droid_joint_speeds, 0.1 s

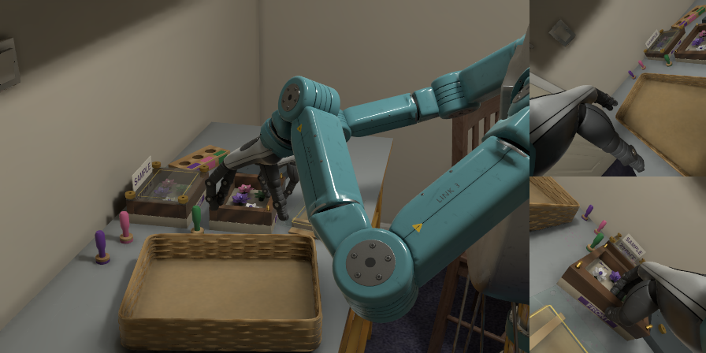R joints 50 31 -61 65 33 -35 29, 627 -228 844, 16 1 -99, 96 21 16, 23, tips 14 28 124, 24 66 125, 6 66 125. L joints 44 43 -32 123 37 -98 45, 478 233 1056, 0 0 -100, -100 0 0, 96, tips 15 12 123, 21 -106 124, 4 -106 125. Torso joints 377. Base. Camera 68 1084 1547, 37 -83 -42, -91 -41 -1

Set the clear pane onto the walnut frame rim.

[0.11, 0.23, 0.09, 0.42, 0.31, -0.32, -0.05, 0.75, 0.000, 0.000, 0.000, 0.000, 0.000, 0.000, 0.009, -0.009, 0.000, 0.00, 0.00, 0.00, 0.00, 0.00, 0.00, 0.00, 0.00, 0.000, 0.000, 0.000, 0.000, 0.000, 0.000, 0.000, 0.000, 0.000, 0.000, 0.000, 0.000, 0.00]
